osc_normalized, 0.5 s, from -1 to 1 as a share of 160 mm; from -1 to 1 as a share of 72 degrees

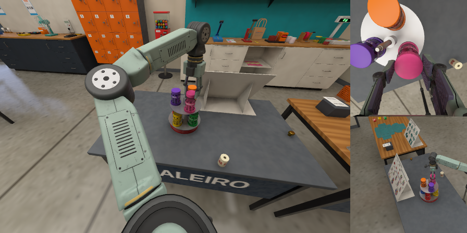R 749 -147 1045, 0 0 -100, -64 -77 0, 52. Base. Camera 239 -9 1355, 73 -8 -68, -11 -99 0

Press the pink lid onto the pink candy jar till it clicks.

[0.000, 0.005, -0.101, 0.000, 0.000, 0.000, 0.29, 0.000, 0.000, 0.000]
